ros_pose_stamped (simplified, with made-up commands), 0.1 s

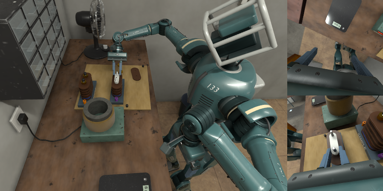R 414 -384 1036, 19 68 -71, 96 -26 0, 25. L 329 248 1178, 0 -1 -100, 0 -100 1, 110. Base. Camera 562 462 1747, -25 -64 -72, -95 30 6
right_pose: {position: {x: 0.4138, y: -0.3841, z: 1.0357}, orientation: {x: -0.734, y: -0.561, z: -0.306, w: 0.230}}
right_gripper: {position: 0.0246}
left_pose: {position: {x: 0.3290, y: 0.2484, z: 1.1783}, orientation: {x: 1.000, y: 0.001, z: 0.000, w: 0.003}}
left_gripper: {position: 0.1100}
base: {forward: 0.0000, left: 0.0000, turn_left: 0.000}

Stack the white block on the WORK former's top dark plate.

right_pose: {position: {x: 0.4138, y: -0.3841, z: 1.0322}, orientation: {x: -0.734, y: -0.561, z: -0.306, w: 0.230}}
right_gripper: {position: 0.0001}
base: {forward: 0.0001, left: 0.0000, turn_left: 0.000}
